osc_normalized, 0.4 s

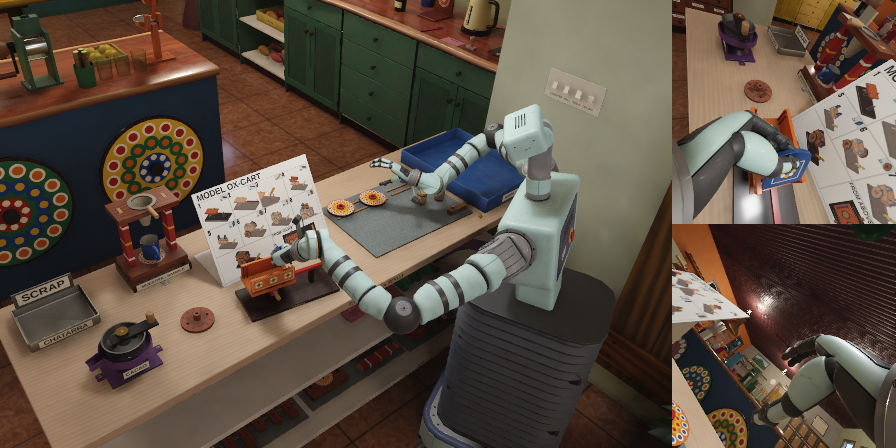R 624 -186 963, 88 13 -45, 42 18 89, 72, tips 13 -3 104, 18 81 105, 4 81 105. L 671 382 991, 58 -68 -46, -46 -73 51, 3, tips 14 -31 105, 18 -46 106, 4 -46 105. Base. Camera -72 1488 2088, 36 -71 -60, -88 -48 4

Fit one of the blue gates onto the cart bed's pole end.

[0.000, -0.001, 0.000, 0.000, 0.000, 0.000, -0.78, 0.000, 0.000, 0.000, 0.000, 0.000, 0.000, 0.000, 0.000, 0.000, 0.021, -0.014, 0.006, 0.017, 0.016, 0.012, 1.00, 0.000, 0.000, 0.000, 0.000, 0.000, 0.000, 0.000, 0.000, 0.000, 0.000, 0.000, 0.000]
